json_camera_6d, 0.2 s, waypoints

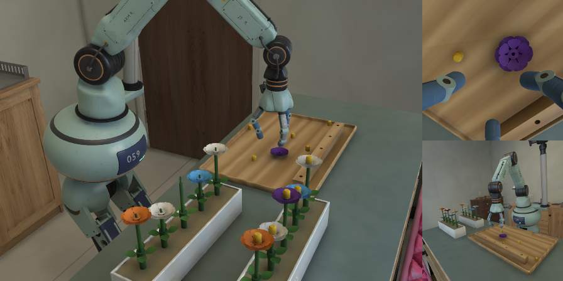R 185 -14 1321, 3 89 46, 98 8 -21, 65, tips 0 -41 147, 35 20 147, -35 20 147. Base. Camera 699, -3 -88 -46
{"arm": {"position": [0.185, -0.014, 1.321], "rotation": [0.218, -0.457, 0.862, 0.976, 0.076, -0.206], "gripper": 0.065, "thumb": [0.000, -0.041, 0.147], "index": [0.035, 0.020, 0.147], "middle": [-0.035, 0.020, 0.147]}, "base": [0.000, 0.000, 0.000]}

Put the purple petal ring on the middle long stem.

{"arm": {"position": [0.209, 0.003, 1.367], "rotation": [0.178, -0.467, 0.866, 0.983, 0.051, -0.174], "gripper": 0.066, "thumb": [0.000, -0.041, 0.147], "index": [0.035, 0.021, 0.147], "middle": [-0.036, 0.021, 0.147]}, "base": [0.000, 0.000, 0.000]}
